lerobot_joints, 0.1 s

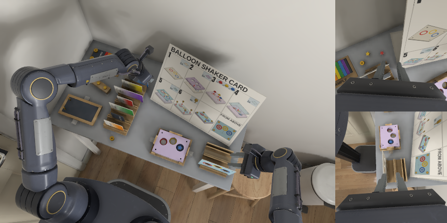R joints 42 30 23 91 -3 66 66, 442 -318 156, -4 49 -87, 100 7 0, 27. L joints 5 49 17 79 142 -39 2, 638 131 131, 35 -18 -92, -43 -90 2, 33. Torso joints 533. Base. Camera 177 -126 1109, 33 11 -94, 41 -91 4
{"right_j1.pos": 42.1, "right_j2.pos": 30.2, "right_j3.pos": 22.5, "right_j4.pos": 91.4, "right_j5.pos": -3.4, "right_j6.pos": 65.8, "right_j7.pos": 65.8, "right_grip.pos": 24, "left_j1.pos": 4.9, "left_j2.pos": 49.1, "left_j3.pos": 16.8, "left_j4.pos": 78.9, "left_j5.pos": 142.4, "left_j6.pos": -38.6, "left_j7.pos": 2.1, "left_grip.pos": 30, "t1.pos": 533.5, "forward.pos": 0.0, "left.pos": 0.0, "turn_left.pos": 0.0}

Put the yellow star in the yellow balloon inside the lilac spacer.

{"right_j1.pos": 42.1, "right_j2.pos": 30.3, "right_j3.pos": 22.5, "right_j4.pos": 91.4, "right_j5.pos": -3.4, "right_j6.pos": 65.8, "right_j7.pos": 65.8, "right_grip.pos": 24, "left_j1.pos": 8.7, "left_j2.pos": 54.3, "left_j3.pos": 18.7, "left_j4.pos": 69.0, "left_j5.pos": 140.8, "left_j6.pos": -44.4, "left_j7.pos": 1.0, "left_grip.pos": 30, "t1.pos": 534.0, "forward.pos": 0.0, "left.pos": 0.0, "turn_left.pos": 0.0}
